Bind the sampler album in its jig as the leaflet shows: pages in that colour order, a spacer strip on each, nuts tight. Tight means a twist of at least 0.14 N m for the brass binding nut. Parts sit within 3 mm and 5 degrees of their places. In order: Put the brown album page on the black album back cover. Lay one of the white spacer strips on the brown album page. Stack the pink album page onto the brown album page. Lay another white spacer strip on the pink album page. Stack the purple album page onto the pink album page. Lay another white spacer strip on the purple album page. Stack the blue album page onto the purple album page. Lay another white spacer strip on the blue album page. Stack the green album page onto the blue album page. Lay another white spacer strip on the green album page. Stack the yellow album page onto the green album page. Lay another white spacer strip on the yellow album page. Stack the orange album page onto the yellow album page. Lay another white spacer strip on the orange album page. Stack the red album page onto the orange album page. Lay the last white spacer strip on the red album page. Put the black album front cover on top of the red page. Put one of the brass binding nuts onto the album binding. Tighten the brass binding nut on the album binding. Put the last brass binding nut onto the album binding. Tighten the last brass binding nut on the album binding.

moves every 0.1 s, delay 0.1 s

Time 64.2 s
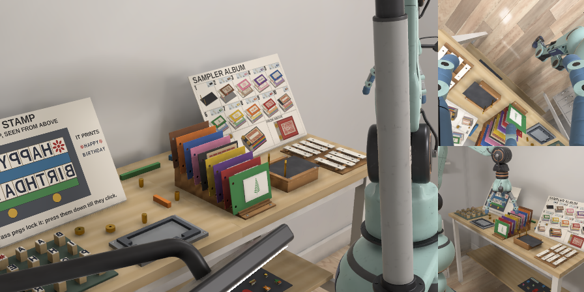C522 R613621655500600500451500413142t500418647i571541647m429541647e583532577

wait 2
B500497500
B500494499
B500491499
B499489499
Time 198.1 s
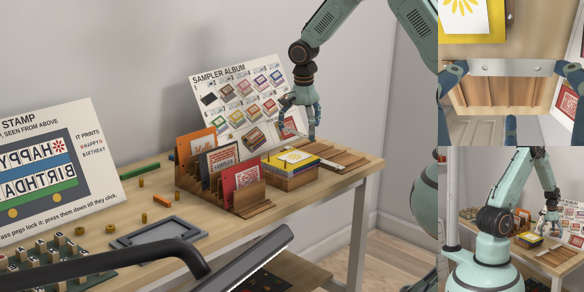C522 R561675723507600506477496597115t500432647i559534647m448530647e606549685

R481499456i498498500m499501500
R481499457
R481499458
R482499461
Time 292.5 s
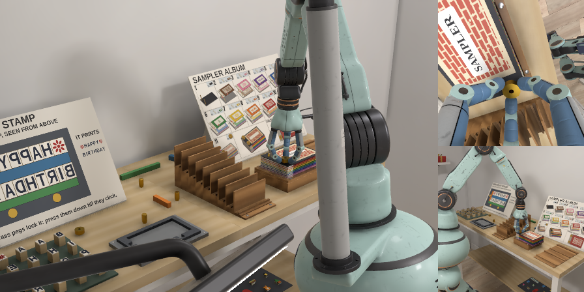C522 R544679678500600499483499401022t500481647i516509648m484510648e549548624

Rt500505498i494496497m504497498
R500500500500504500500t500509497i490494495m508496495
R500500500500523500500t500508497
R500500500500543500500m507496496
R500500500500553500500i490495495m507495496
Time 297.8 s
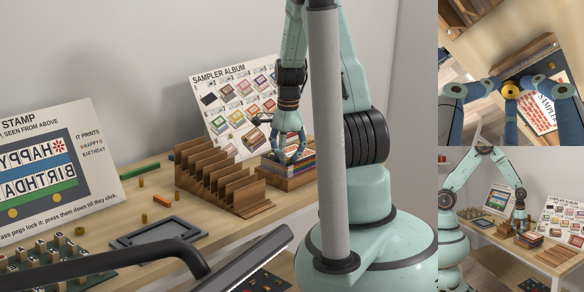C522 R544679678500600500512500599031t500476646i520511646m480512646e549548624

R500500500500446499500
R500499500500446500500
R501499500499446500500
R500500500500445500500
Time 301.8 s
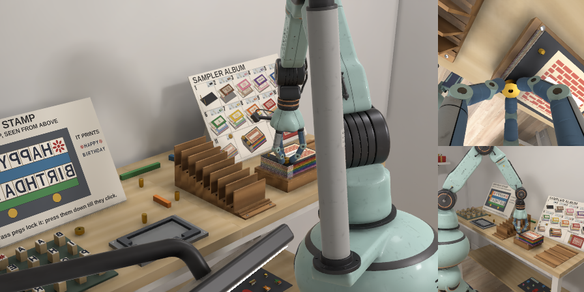C522 R545679678500600499579500561019t500482646i515508646m485509646e549548624

R500500500500555500500
R500500501500555500500
R499500501500555500500
R499500501501554500500
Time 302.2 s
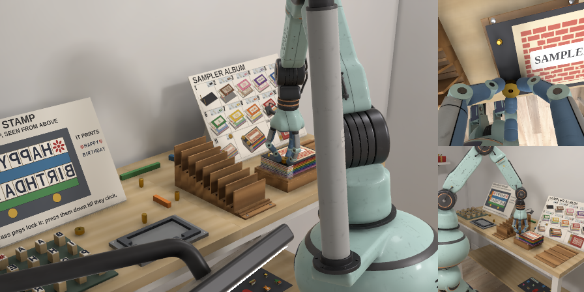C522 R545679678500600499598500482019t500482646i515509646m485509646e549548624

R500500501501555500500
R500500501500555500500
R500500501500555500500
R500500501500551500500t500506497i492497497m507494496
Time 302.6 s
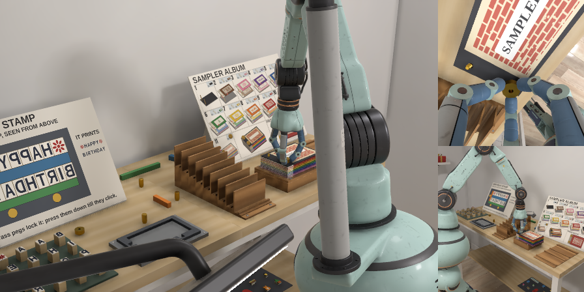C522 R545679678500600500543500410019t500483646i515509646m485509646e549548624

R500500500500531500500t500502499i497499499m503498499
Rt500499500i501500500m499500500
Rt500497500i503501500m497502500
R500501500500500500500t500496500i503502500m497502500
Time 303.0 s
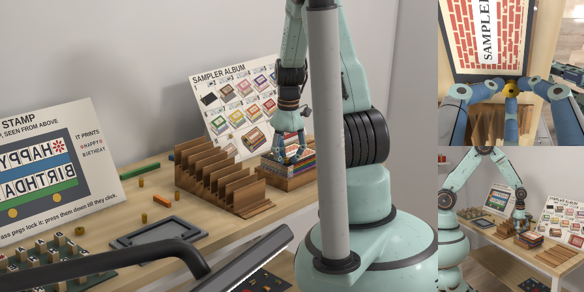C522 R545679678500600500527500404023t500481646i517509646m483510647e549548624

hold
R500500500m498501500
Rt500499500i501501500
R500500500500497500500
R500500500500481500500m499500500
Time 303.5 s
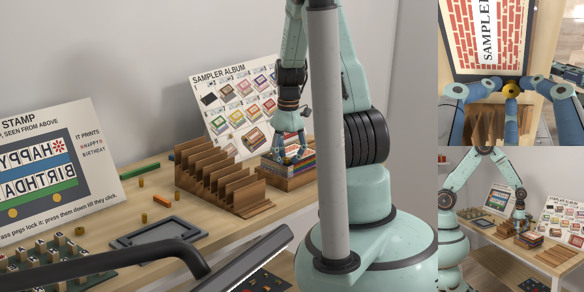C522 R545679678500600500528500404029t500478646i520511646m481511647e549548624

R500500500500463500500t500499501
R500500500500455500500i501500500
R500500500500455500500
R500500500500454500500
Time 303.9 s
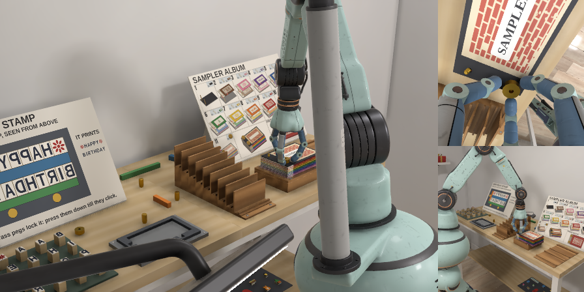C522 R545679678500600500573500432030t500477647i520511647m480511647e549548624

R500500500500454500500
R500500500500454500500
R500500500500454500500
R500500500500455500500
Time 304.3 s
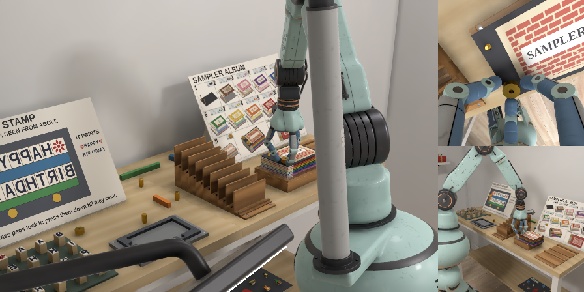C522 R545679678500600500600500496031t500476647i520511647m480511647e549548624

R500500500500455500500
R500500500500454500500
R500500500500458500500
R500500500500474500500
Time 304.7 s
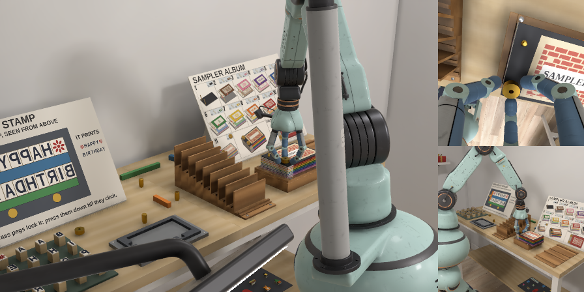C522 R544679678500600500580500560031t500476647i520511647m480511647e549548624

hold
R500500500500499500500
hold
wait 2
R501500500t500506500i496498500m505498500
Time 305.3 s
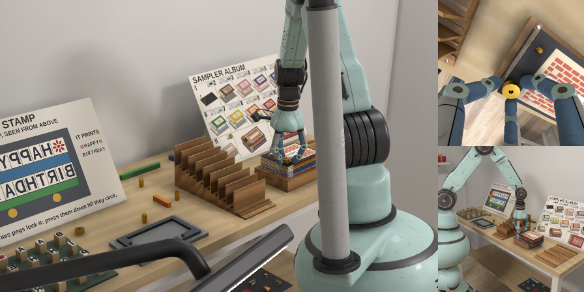C522 R544679678500600500570500572031t500476647i520511647m480511647e549548624

hold
Rt500506500i496498500m505497500
Rt500501499i495498500m505497500
Ri496498500m501499500
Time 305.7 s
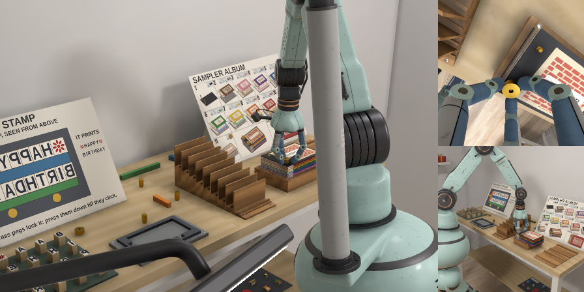C522 R545679678500600500570500572020t500481647i516509647m485509647e549548624

Rt500506498i496498498m505497498
Rt500513495i489494493m513493492
Rt500516493i485492491m517491490
R500500500500502500500t500514494i485491492
R500500501500514500500m515491491
R500500501500527500500
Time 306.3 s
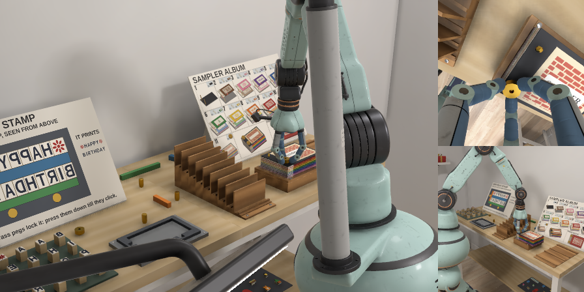C522 R545680678500600500576500565018t500483647i516509646m486509646e549548624

R500500501500533500500t500514494i484491491m516490491
R500500501500534500500t500516492i482490489m518489489
R500500501500533500500t500517492i480489488m520488488
R500500500500534500500t500518491i479488487m521488487
